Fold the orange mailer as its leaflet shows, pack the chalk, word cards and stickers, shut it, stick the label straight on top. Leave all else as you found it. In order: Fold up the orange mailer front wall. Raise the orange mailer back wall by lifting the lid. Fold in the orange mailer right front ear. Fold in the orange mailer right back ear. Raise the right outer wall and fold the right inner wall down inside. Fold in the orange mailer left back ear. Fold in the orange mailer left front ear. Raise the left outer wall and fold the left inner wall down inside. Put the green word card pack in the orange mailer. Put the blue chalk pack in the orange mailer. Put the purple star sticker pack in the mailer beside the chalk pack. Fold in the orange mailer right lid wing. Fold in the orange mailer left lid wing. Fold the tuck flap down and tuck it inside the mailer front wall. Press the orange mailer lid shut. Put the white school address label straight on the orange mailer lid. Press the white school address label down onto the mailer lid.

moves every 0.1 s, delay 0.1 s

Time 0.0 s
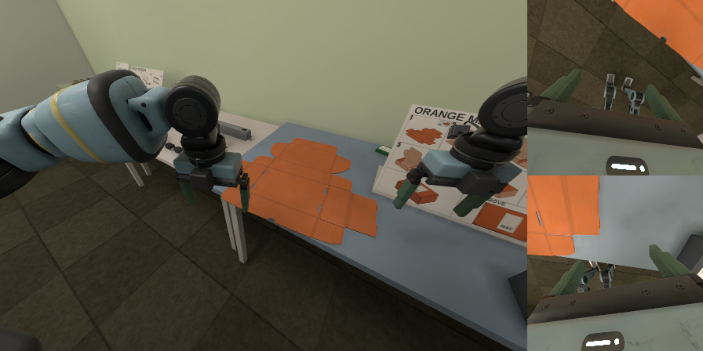C540 R586575312500600500599500485110e628532247 L474578315500600499599500485110e400534297 E510540

hold
R500498500 L500498500
R500492500e500505502 L500492500e502504501
R500485500e499505503 L500485500e503504501
R500480500e498499503 L500480500e503498500
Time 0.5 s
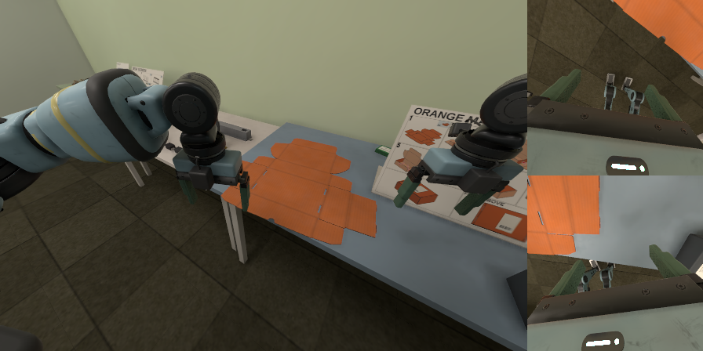C540 R586574312500600500599500485110e628535248 L474577315500600500599500485110e400536298 E510540

R500475500e497495503 L500476500501500500500e503493499
R500473500501500500500e496492503 L500473500e505491500
R500477500e497489502 L500476501e503488499
R500482500e497490501 L499482500e502488499
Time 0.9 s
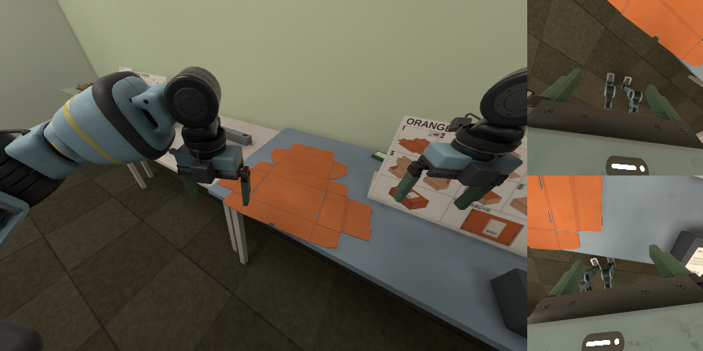C540 R586572315500600501599500485110e627542252 L475575318500600500599500485110e402543300 E510540

R500483500e497490502 L499484500e501490498
R500481500e496488502 L500481500e503488498
R500479500e496486501 L501479500e503485498
R500477500e496484501 L500477500e503483498
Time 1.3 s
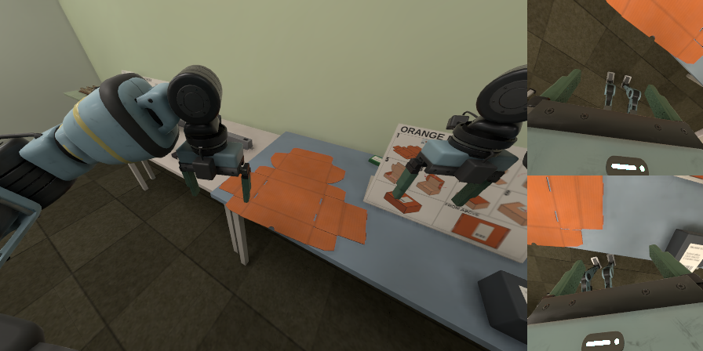C540 R587573317500600501599500485110e626546254 L475575320500600500599500485110e404546302 E510540

R500481500e496486501 L500480500e502485497
R500481500e496486501 L500481500e502486497
R500481500e495486500 L500481500e502486497
R500481500e494487501 L500481500e503487496
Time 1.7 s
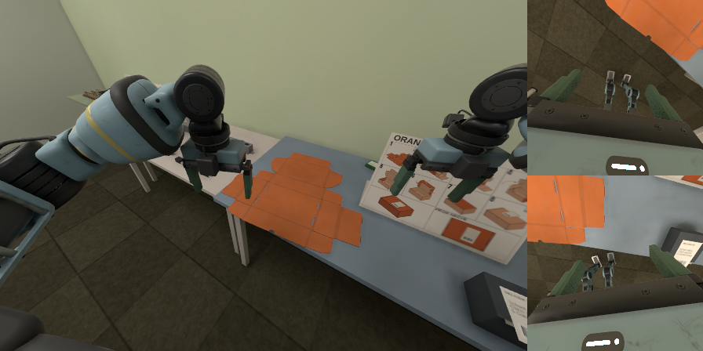C540 R587573320500600501599500485110e625548258 L475575323500600500599500485110e405548304 E510540

R500483500e494488500 L500483500e503487495
R500488500499500500500e494489499 L500488500e502489494
R500498500e495498500 L500497500499500500500e503500496
Re497503501 L500501501e503505499
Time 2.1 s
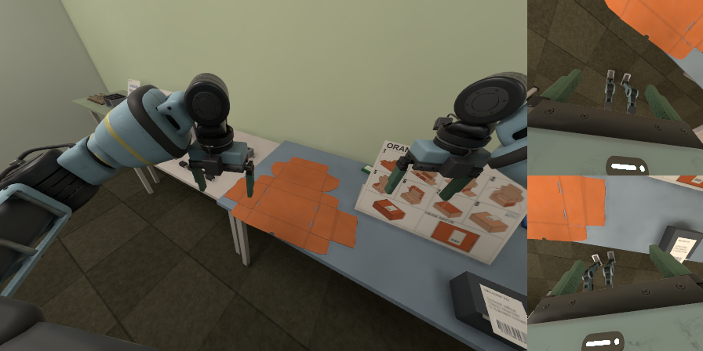C540 R588577325500600500599500485110e623554262 L476580328500600500599500484110e407554306 E510540

hold
R500498500 L500498500
hold
hold
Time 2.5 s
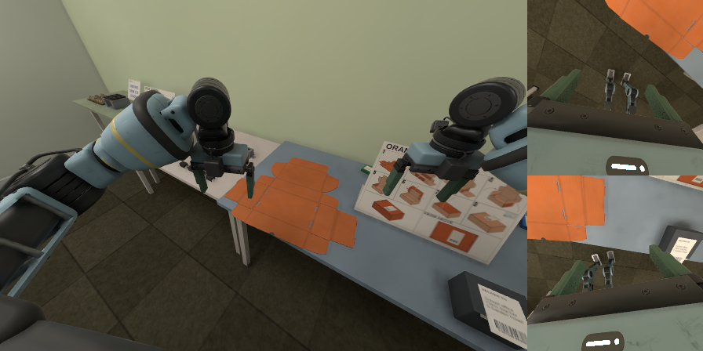C540 R588578325500600500599500485110e622555262 L476581328500600499599500484110e408555306 E510540

E490501
E465503
E432506
E402509
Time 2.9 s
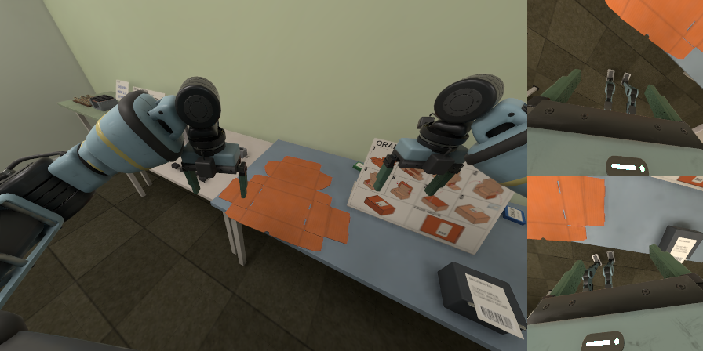C540 R580578331500600500600500492110e619555272 L469580326500600500600500492110e402555299 E505540

E387510
E390510
E412508
E446505
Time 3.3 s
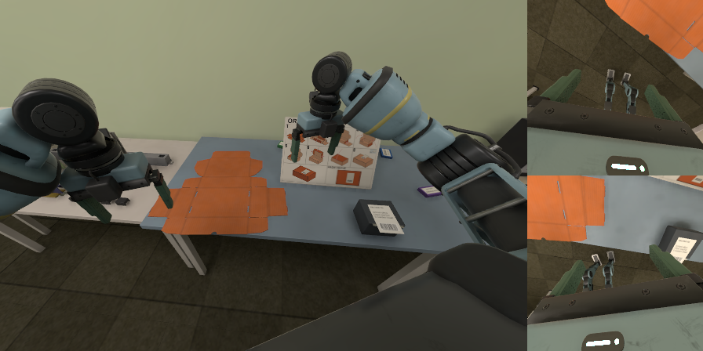C543 R527577357500600500593500537110e588554320 L429579303501600500593500537110e381554249 E479542

hold
hold
hold
hold
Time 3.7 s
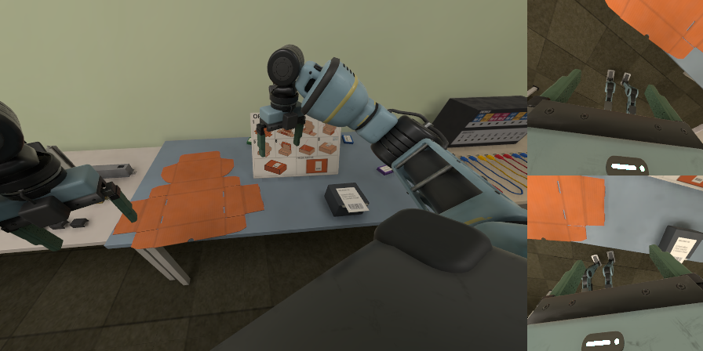C543 R509577359500600500587500549110e575554332 L419579293501600500587500549110e379554234 E471543

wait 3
B502503496
B506507491
B510512484
B513516478
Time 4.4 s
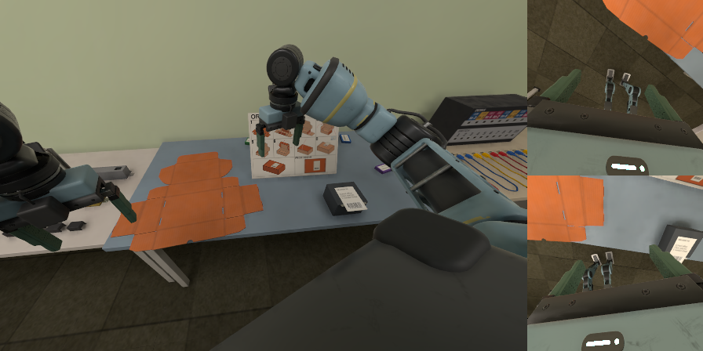C543 R509577359500600500587500549110e574554332 L419579293500600500587500549110e379554233 E471543

B517521473
B520525468
B523528463
B525530459
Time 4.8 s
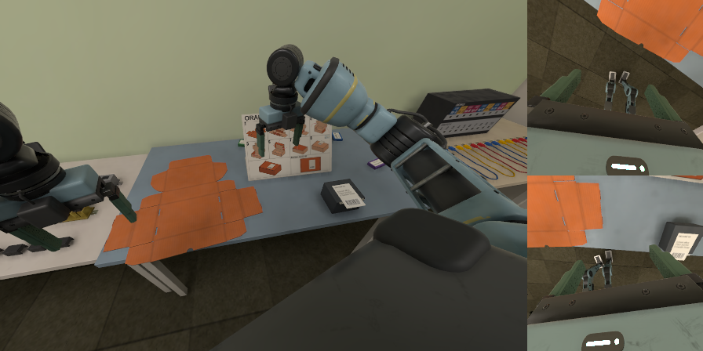C543 R509577359500600500587500549110e575554332 L419579293500600500587500549110e381554231 E471543

B528532455
B530534453
B531536451
B530536451
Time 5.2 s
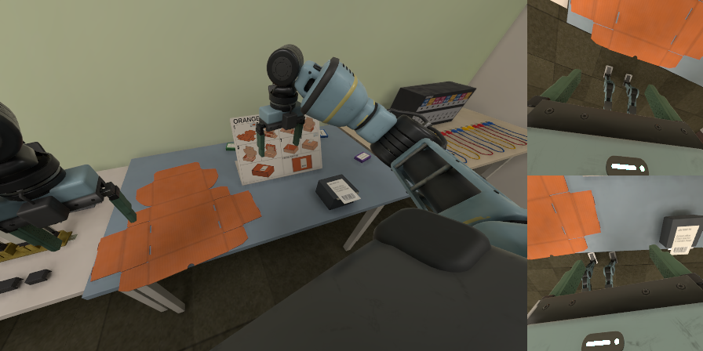C543 R509577359500600500587500549110e575554333 L419579293500600500587500549110e381554231 E471543

B531536451
B530536452
B529535453
B528533455
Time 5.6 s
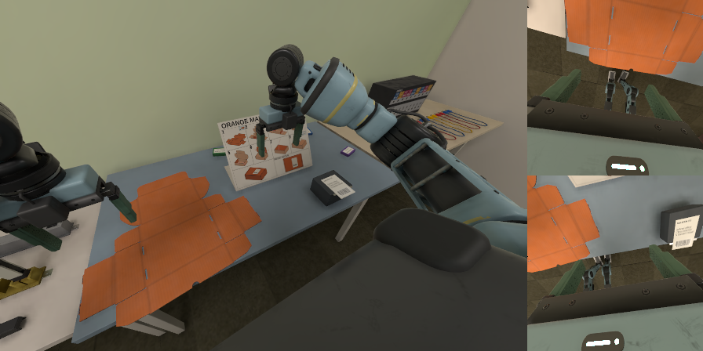C543 R509577359500600500587500549110e575553332 L419579293501600500587500549110e381554231 E471543

B526530458
B523527463
B520524468
B517521472
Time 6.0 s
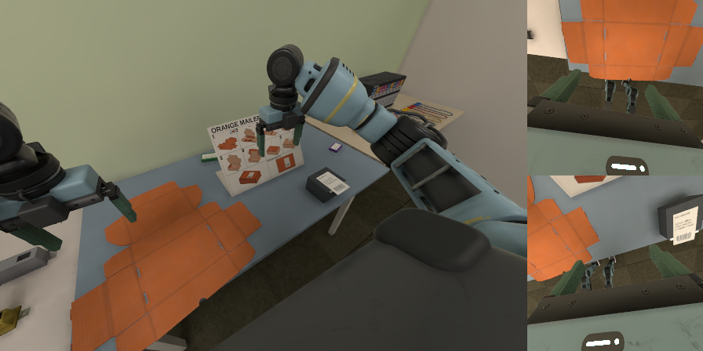C543 R509577359500600500587500549110e575553332 L419579293501600500587500549110e381554231 E471543

B514517477
B510512484
B506508490
hold
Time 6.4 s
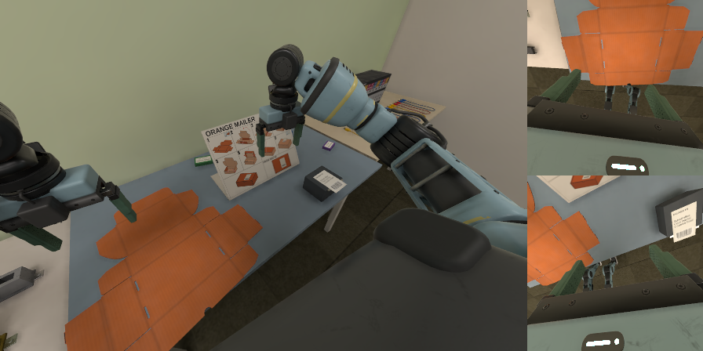C543 R509577359500600500587500549110e575553332 L419579293501600500587499549110e380554233 E471543

hold
hold
hold
hold
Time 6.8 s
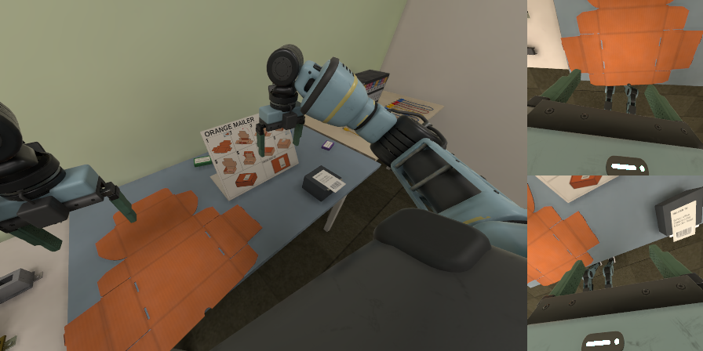C543 R509577359500600500587500549110e574554332 L419579293500600500587500549110e379554234 E471543

hold
hold
hold
E508502
E532510
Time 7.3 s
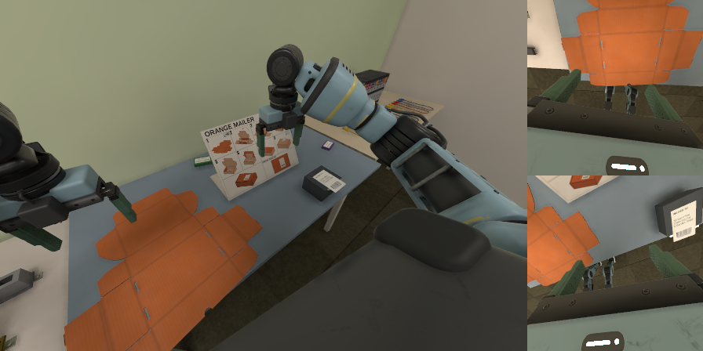C543 R509577359500600500587500549110e575553332 L419579293501600500587500549110e379554234 E472543

E565520
E596530
E614535
E613534
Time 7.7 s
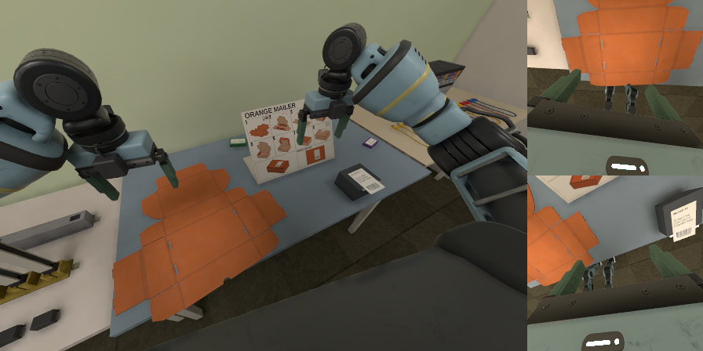C548 R545575353500600500597500523110e600552308 L440577313500600500597500523110e385552267 E487548

E593528
E559518
hold
hold
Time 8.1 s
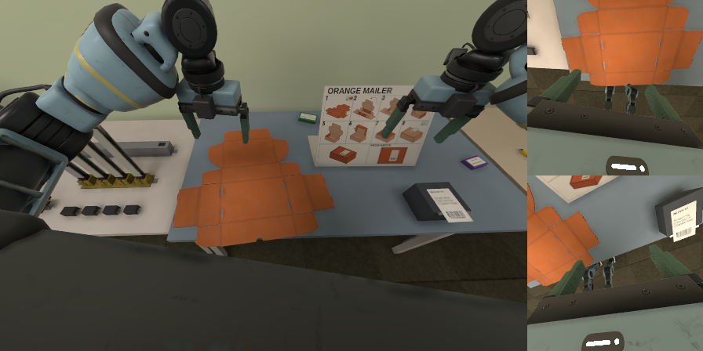C555 R587573329500600500599500486110e622549267 L475575331500600500599500485110e407550308 E509555

hold
hold
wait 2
R517524494501501490460e511496487 L513521503500497500460e503495501
R534547487501501480460e518500476 L525543506500495500460e508490503
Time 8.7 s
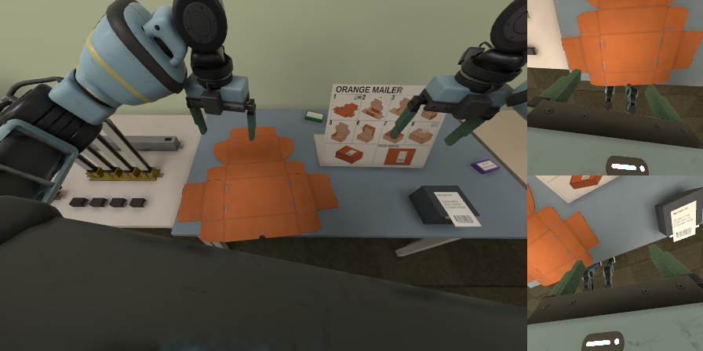C555 R589573327500600500599500483110e623549264 L477575331500600500599500483110e409550310 E510555

R541555480501500477460e518509474 L530553507500494500460e514498505
R539551478502499476460e515514475 L529552508500493500460e521512505
R538548474503497474460e514514474 L528553508500493500460e525522504
R537543470504494472466 L529552508500493499460e527524502
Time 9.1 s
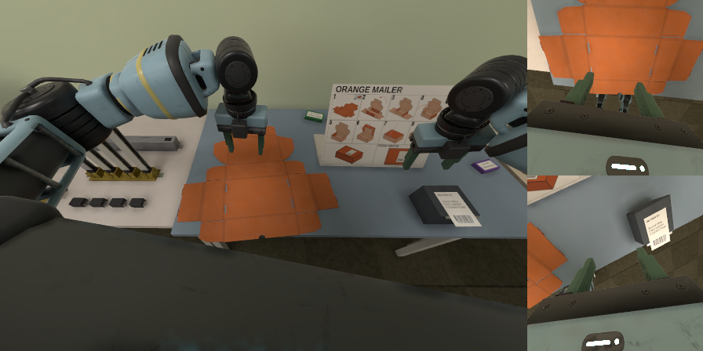C555 R604594320531595503594470483064e630552254 L488595334500600499600500492063e414550312 E510555

R537541465505491469500 L529553508500494499460
R534536463506487467500 L528551508501494500466
R524528463506482470500 L526548506500494500500
R513519465506479473500 L524543506500494500500
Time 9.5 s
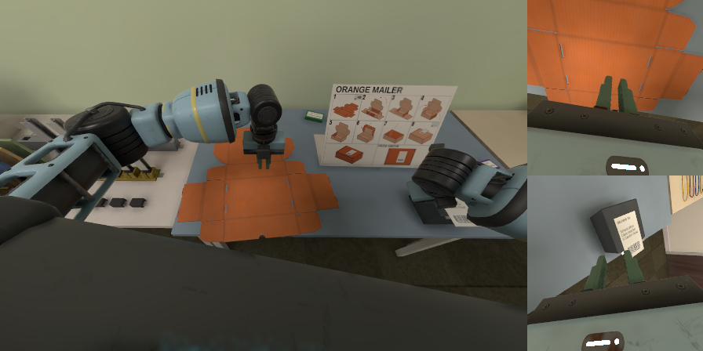C555 R620612305568571517573432490030e635558241 L500617338500600500600500501005e427560313 E510555

R504516468506476475500 L520540505500495500500
R494515472505472479500 L516539504501496500500
R486515473504470483500 L514538504501497499500
R476519473502466486500e504502474 L509533502
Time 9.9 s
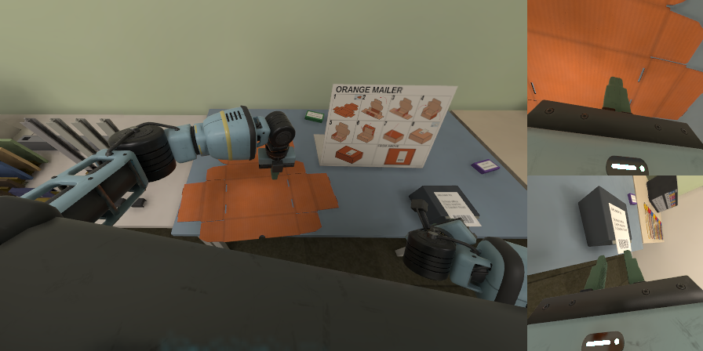C555 R622620291577541549545411505030e639562227 L509635340499600500600501509000e439569310 E510555

R466526473499461488500 L503528500500499500500
R456533474496458491500 L505518494
R451540475493459494500e499509476 L513509485
R446543479492461496500e497513483 L520509476
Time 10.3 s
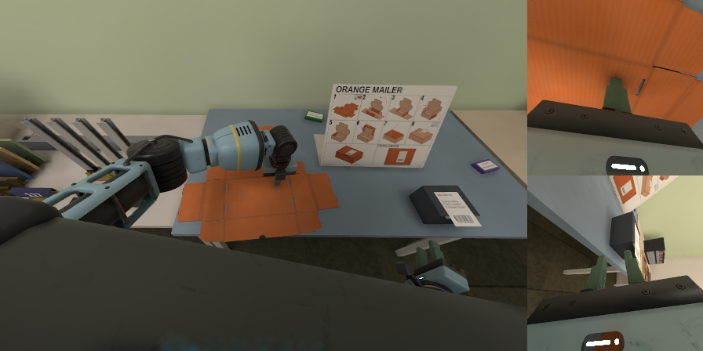C555 R609631279546531583521405523030e640563217 L511645341500600501599500511000e443574308 E510555

R444542482492463498500e495515493 L522509474
R440537487493466500500e494518502 L522509472
R437532491495470502500e492522511 L521509472
R433524494497474504500e488526518 L516509478
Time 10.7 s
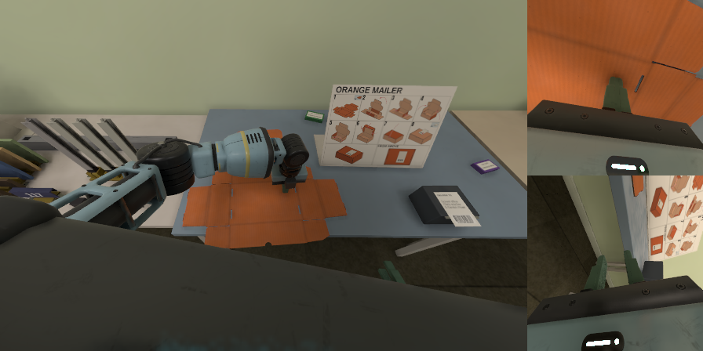C555 R585648270498540592500408540030e638570213 L519645332500600501599500511000e448576307 E510555

R431516496499478505500e485528522 L508509487
R430508498500481507500e482529523
R431499500502485509500e480529522
R432490502503489510500e477530521
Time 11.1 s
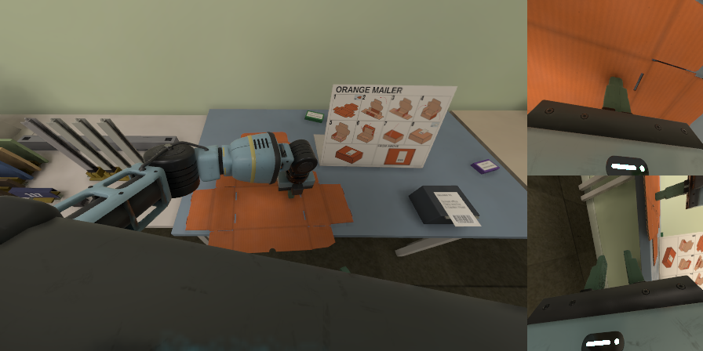C555 R555656267465540585493409540030e632582222 L523645327500600501599500511000e451576306 E510555

R434481505504493511500e475530520
R439471509506497513500e473528518
R445463512507501514500e471526516
R460473513510501508500e474522513
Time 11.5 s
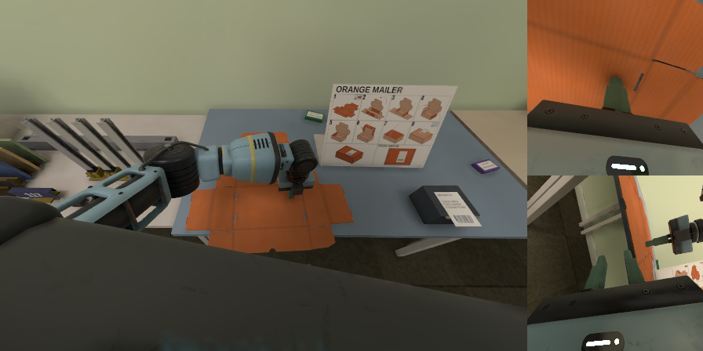C555 R527648268450527582504406533030e621594230 L523645327500600501599500511000e450576306 E510555

R478495511515499499500e478518510
R490510510519497493500
R492514509520496491500
R494510507514497493500
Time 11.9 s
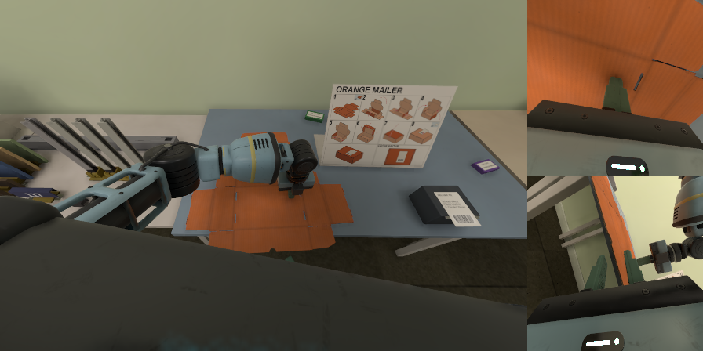C555 R514643273449508585506401513030e611603235 L523645327500600501599500511000e451576306 E510555

R498505503506499497500
hold
hold
hold
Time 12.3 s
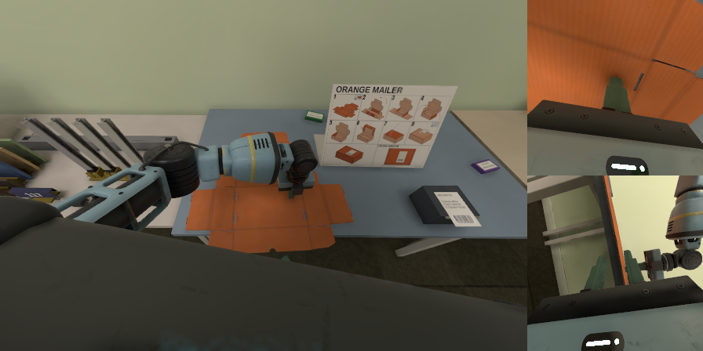C555 R513645275447500585500400500030e608605236 L523645327500600501599500511000e450576306 E510555

hold
hold
R501500501
hold
R501501501
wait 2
R500498514
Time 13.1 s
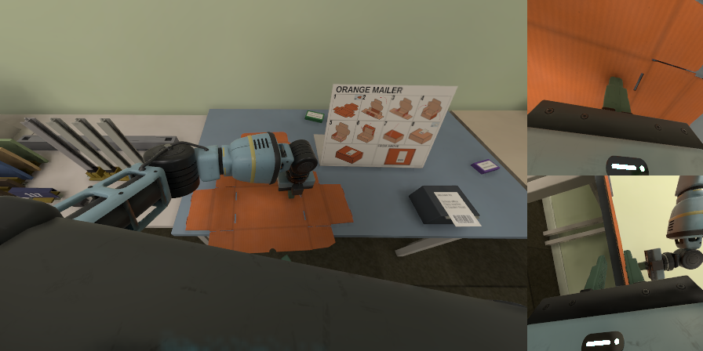C555 R513646275447500585500400500030e608605236 L523645327500600501599500511000e451576306 E510555

R500497527500499500500 L501506495
R500497533500498500500e500491519 L501492496
R500497531500498500470 L500478496
R500497519 L500477500
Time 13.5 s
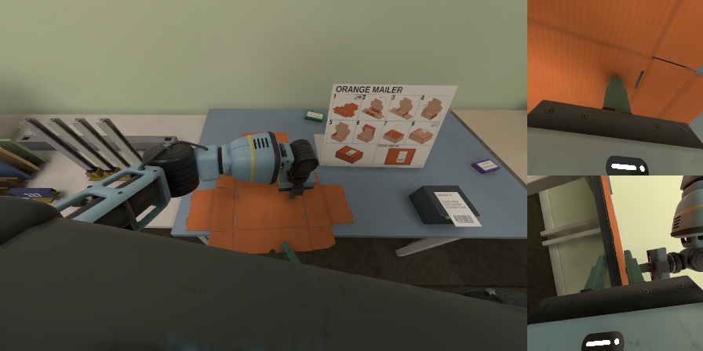C555 R513644285445500584501400500030e608603240 L524643326500600500599500511000e450576306 E510555

hold
hold
hold
R500501500
R500500500498500499500 L496499501500501500540
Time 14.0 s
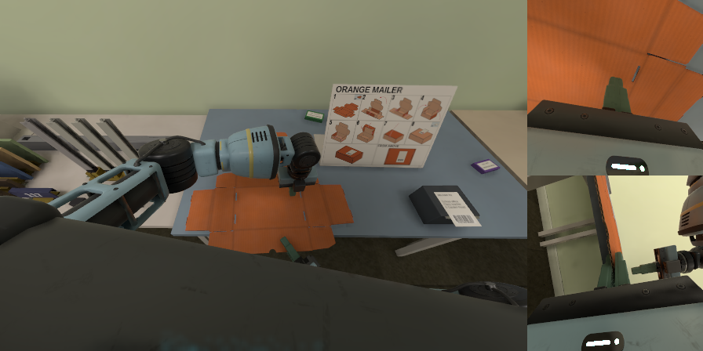C555 R513644288445500583501400500003e608601243 L524638326500600500599500511000e449574307 E510555

R500498501490501499500 L480495508500501497540
R500495501480501498500 L463491515501502493540
R500494502476500498500e515482507 L453489518501502492540e441495504
R500493502475500499500e513480513 L452489518500502492530e443493500
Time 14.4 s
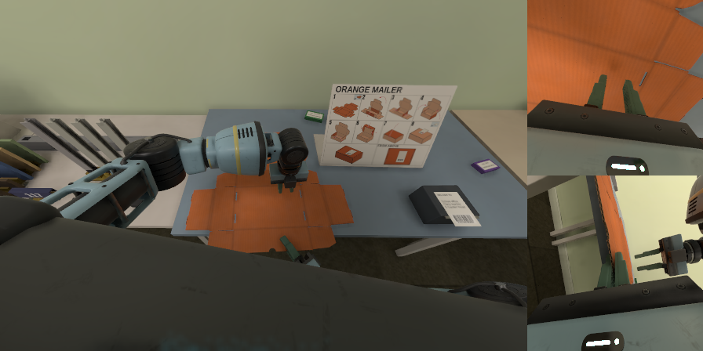C555 R512643289445513583499401515003e611599243 L515636329505600500599495509036e438574309 E510555

R500494503474501499500e509479517 L454489519500502492500e446494496
R500495503473501498500e506476522 L453489519500503492500e448494492
R499495504474501498500 L454488518500503492500
R499496505473501498500 L453488518500502492500
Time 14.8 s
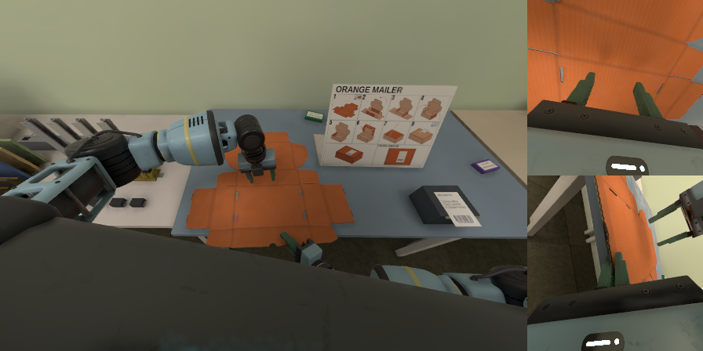C555 R512639290446542573498413549003e615590250 L495631337517599501598483505066e415571307 E510555

R499496506473501498500 L453489518500502492500
R500496506473501498500e496463534 L454489519500502492500
R500497506473501499500e494459534 L459490523500502488500
R500498507474501499500 L466490527500502483500
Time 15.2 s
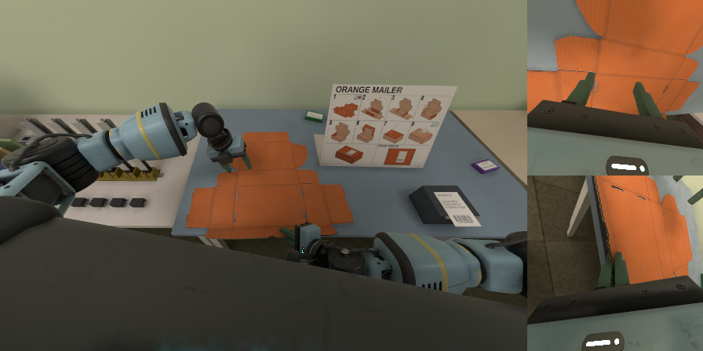C555 R512637292447567553497437577003e615577261 L475626345529596500596471502066e396568300 E510555

R499498508473501498500 L476492530500502478500
R499499507474501499500 L488495530500501476500
R500499507477501499500e480454527 L496497528500500478500
R500499506480501499500e477455525 L499498524501500481500
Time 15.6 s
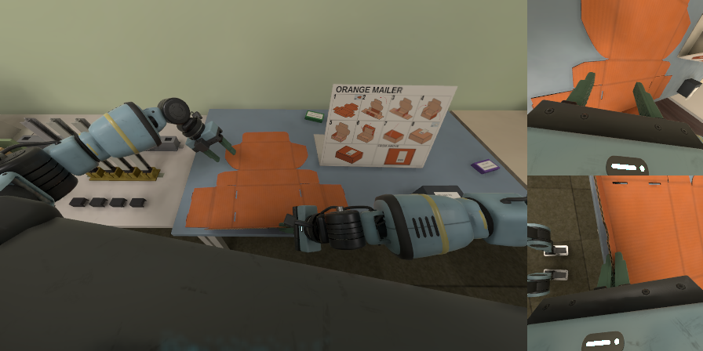C555 R512636295448582525496469595003e611559274 L464623357556583500583444500066e389570295 E510555

R500499507482501499500e477462520 L500498519501500484500
R501501506482502499500e482479513 L499500510500500491500
R501501506483502499500e491498506 L500499504500500497500
R500502505483502499500e498515501
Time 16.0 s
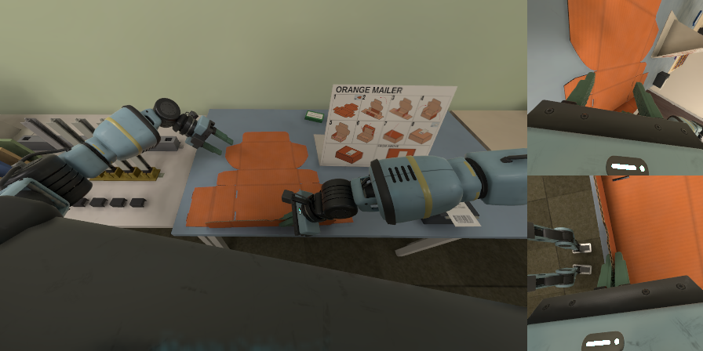C555 R512635298450586503497495600003e603544282 L463622365573568500568427500066e392575295 E510555

R500502505480501499500 L501500500
R501502506476501499500
R500502506474501499500
R499503506474502499500
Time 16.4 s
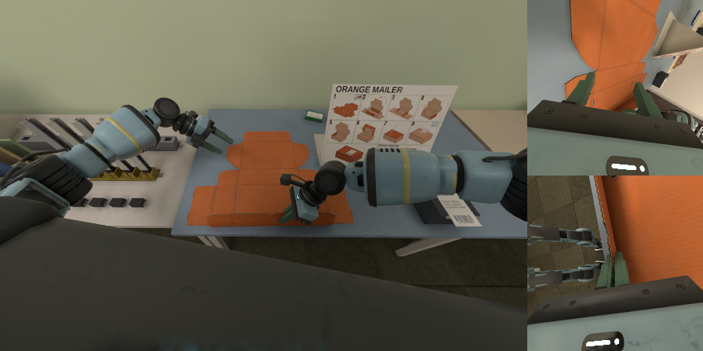C555 R512635301450584478498524597003e601553282 L463621365573568500568427500066e392575295 E510555

R499504506475502500500
R500505507475501500500e470523508
R500506507475501500500e464523507
R500506506476501500500e461524505
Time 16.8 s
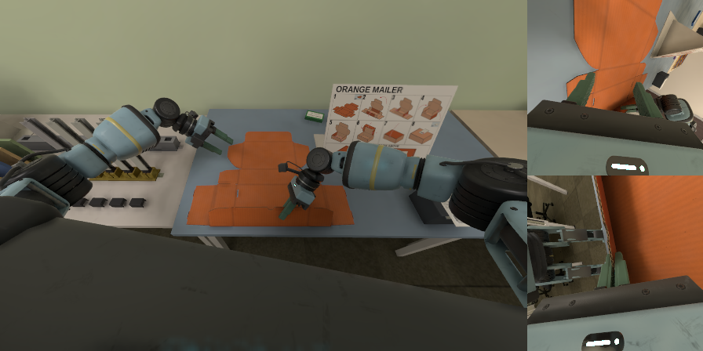C555 R512637303450571449499558582003e590563285 L463622365573568500568427500066e392575295 E510555

R500504503483501500500
R501502501492500500500
R501500498505500500500
R501498496517500500500
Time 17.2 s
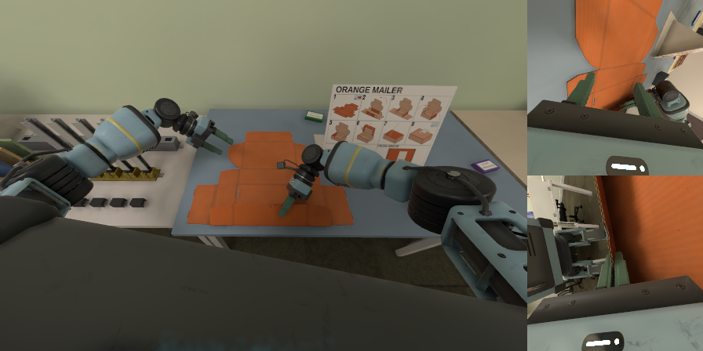C555 R512638305450557435500575566003e579570286 L463622365573568500568427500066e392575295 E510555

R502493494523500501500
R503490494524501504500e540476491
R503486494523501507500e540478487
R504484494523501509500e539483482
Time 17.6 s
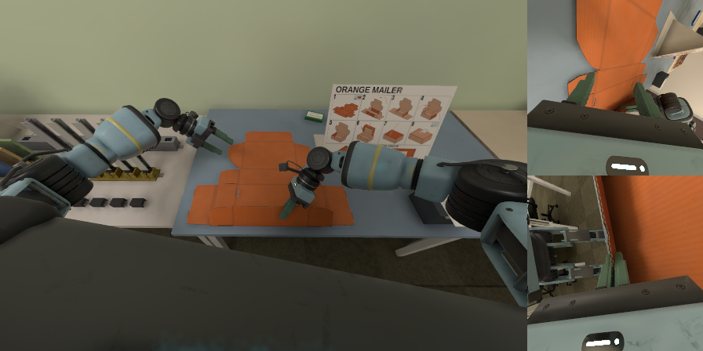C555 R512636303448572454499553585003e594562283 L463622365573568500568427500066e392575295 E510555

R504483493523502510500e538487479
R505484493522503511500e536489477
R506486493522504511500
R506486493521505510500
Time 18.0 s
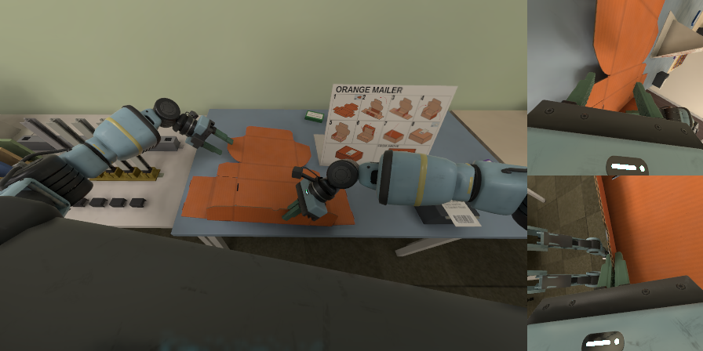C555 R514629300437576482496520598003e610555275 L463622365573568500568427500066e392575295 E510555

R503491495513503507500
hold
R499500500
R499500500500500501500
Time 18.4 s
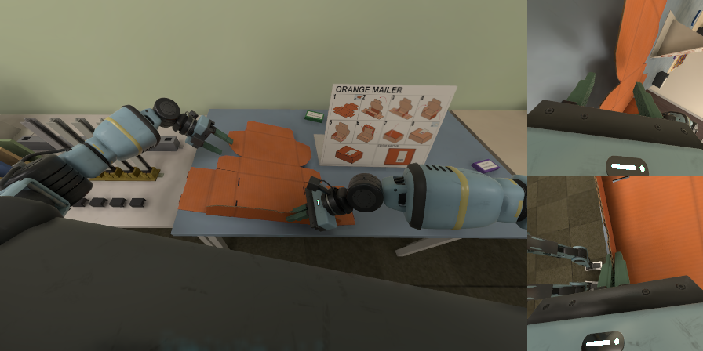C555 R516625298430571500500500600003e618552269 L463622365573568500568427500066e392575295 E510555

hold
hold
hold
hold
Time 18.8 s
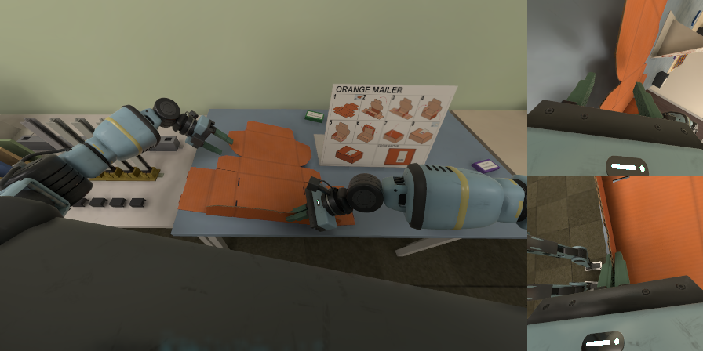C555 R516625298430571500500500600003e618552269 L463622365573568500568427500066e392575295 E510555

hold
R499500499
hold
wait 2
R499500500 L512503501500500490490
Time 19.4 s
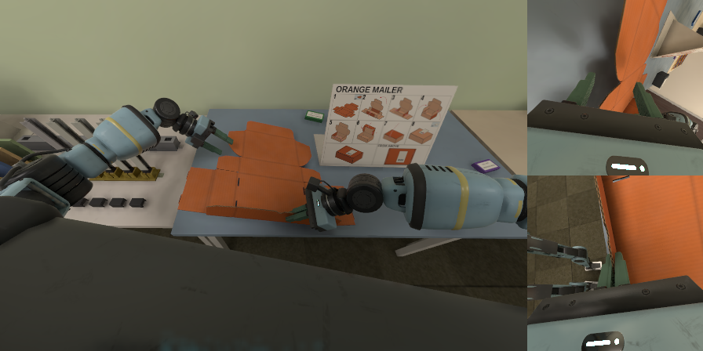C555 R515625298430571500500500600003e618552269 L463622365573568500568427500066e392575295 E510555

L525506502500500480476
R499500500 L530509501499500477500
L530508501500499478479e524524498
L531509500500499478500
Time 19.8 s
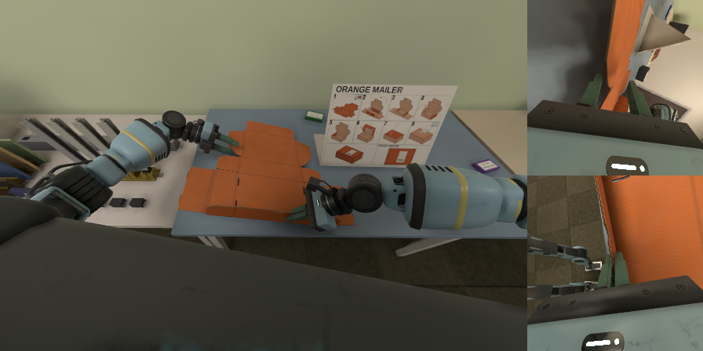C555 R515625298430571500500500600003e618552269 L473624366588547500547412501035e398583294 E510555

L531508500500500480470
L520506499500500488500
hold
hold
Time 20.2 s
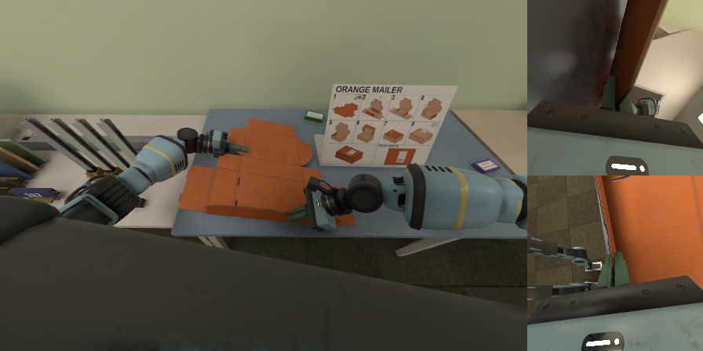C555 R515625298430571500500500600003e617552269 L483627366597526501526403500003e410591294 E510555

L500499500502500500500
R498503500500500498500 L501498500510502498500
R496506500500500496500 L501496500518504496500
R496507500500499495500 L500495498523505494500
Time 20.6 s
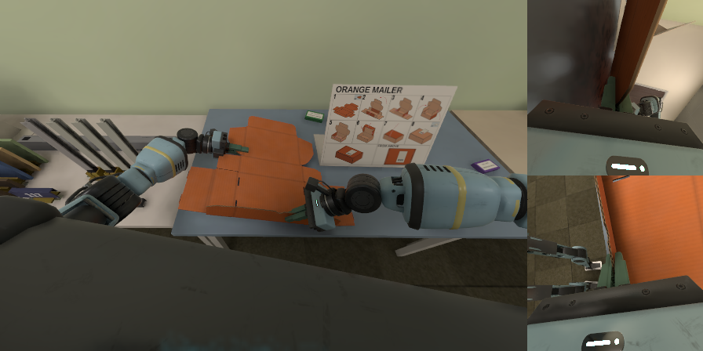C555 R515626298431573501500500600003e617552270 L484627366597524501524403490002e410591294 E510555

R496507500500499495500 L500495497524504494500
R496508500501500494500 L499497495524504494500
R495508501503500494500 L498498495524503493500
R495509501503500494500e488498509 L497501493523503493500e500507494
